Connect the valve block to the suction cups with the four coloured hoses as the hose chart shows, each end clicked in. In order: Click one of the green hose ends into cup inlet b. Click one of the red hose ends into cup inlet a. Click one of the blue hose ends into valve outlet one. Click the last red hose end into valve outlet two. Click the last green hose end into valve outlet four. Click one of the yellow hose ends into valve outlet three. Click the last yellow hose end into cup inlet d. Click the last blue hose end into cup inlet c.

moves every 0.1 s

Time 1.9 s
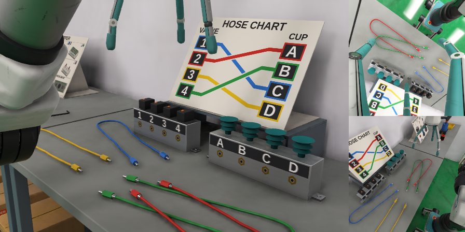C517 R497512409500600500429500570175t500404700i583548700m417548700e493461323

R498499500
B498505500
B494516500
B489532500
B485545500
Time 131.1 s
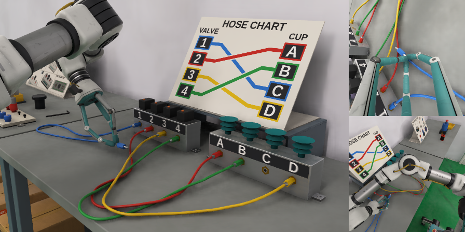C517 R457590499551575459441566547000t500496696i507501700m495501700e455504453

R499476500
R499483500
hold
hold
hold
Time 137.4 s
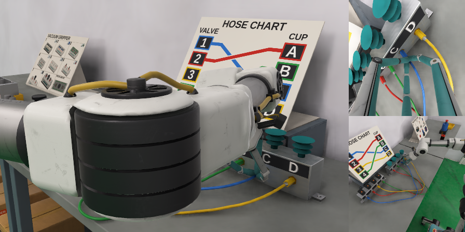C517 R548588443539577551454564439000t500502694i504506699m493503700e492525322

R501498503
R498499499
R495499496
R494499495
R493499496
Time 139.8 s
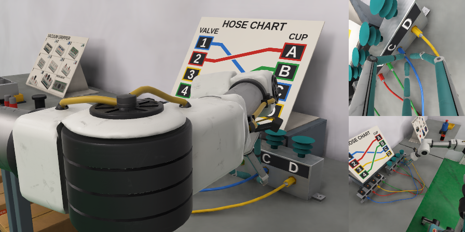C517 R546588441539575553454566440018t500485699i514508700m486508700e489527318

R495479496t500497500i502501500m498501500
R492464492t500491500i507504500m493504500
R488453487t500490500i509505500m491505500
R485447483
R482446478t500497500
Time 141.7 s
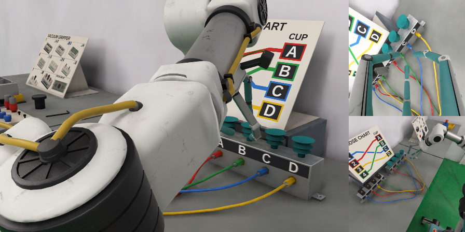C517 R536556427539575553454566440040t500474699i523513700m477513700e482530309

done
